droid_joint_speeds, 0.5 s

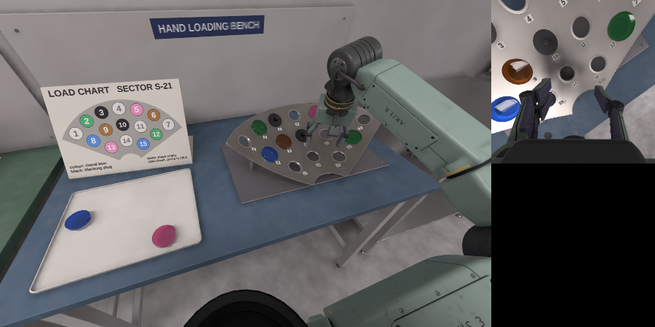R joints 79 103 -67 103 -87 96 -137, 710 -237 1007, 31 -14 -94, -31 -95 4, 74. Torso joints 600. Base. Head 0 42. Camera 239 0 1336, 74 0 -67, 0 -100 0

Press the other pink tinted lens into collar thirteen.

[-0.11, 0.06, 0.14, 0.53, 0.38, 0.12, 0.33, 0.38, 0.000, 0.000, 0.000, 0.000, 0.00, 0.00]
